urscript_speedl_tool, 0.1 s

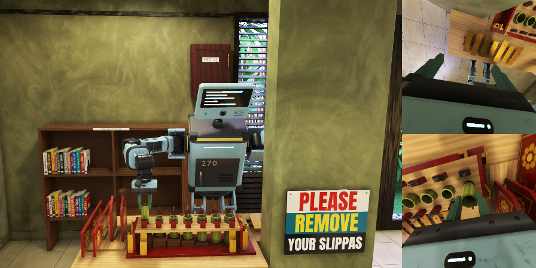R -254 595 1530, 0 100 0, -100 0 -7, 33. L 391 304 1744, 0 100 0, -100 0 -7, 110. Base. Camera 1538, 0 17 99, 100 -1 0

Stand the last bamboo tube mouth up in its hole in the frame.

speedl(in_tool([-0.002, 0.004, 0.031, 0.00, 0.00, 0.00]), a=5) # right
rq_move(204) # right
speedl(in_tool([0.000, 0.000, 0.000, 0.00, 0.00, 0.00]), a=5) # left
rq_move(0) # left
set_base([0.000, 0.000, 0.00])
